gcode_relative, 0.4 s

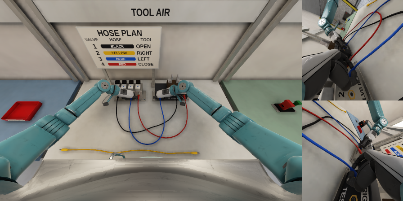R 525 -60 52, 31 12 -94, 0 99 12, 0, tips 18 35 105, 19 57 108, 6 43 66. L 523 137 54, 32 -12 -94, 0 99 -12, 1, tips 19 -35 106, 19 -58 108, 7 -44 65. Base. Head 0 56. Camera 109 0 635, 57 0 -82, 0 -100 0

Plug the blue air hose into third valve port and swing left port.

T1 G91 G1 X7.8 Y-2.4 Z2.1 A0.0 B0.0 C0.0 S0.0
T1 M100 (middle) -0.1 1.0 -1.4
T2 G91 G1 X8.5 Y1.1 Z-0.3 A0.0 B0.0 C0.0 S0.0
T2 M100 (index) -0.5 0.9 0.0
T2 M100 (middle) 0.0 -0.5 -1.6
M100 (base) -0.3 0.0 0.0
